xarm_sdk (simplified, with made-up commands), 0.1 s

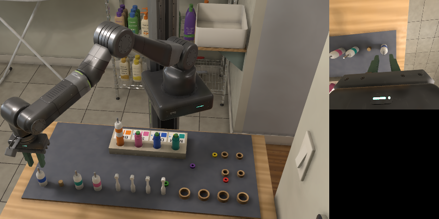R 389 -639 115, 0 0 -100, -43 -90 0, 30. Base. Camera 1273 -495 1026, -72 25 -65, 33 94 0
arm.set_servo_cartesian([388.8, -639.3, 115.4, -179.8, 0.0, -25.4])
arm.set_gripper_position(228)
base.move(0.0, 0.0, 0.0)

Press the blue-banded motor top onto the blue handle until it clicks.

arm.set_servo_cartesian([389.8, -639.3, 103.5, -179.8, 0.0, -25.4])
base.move(0.1, -0.2, 0.0)
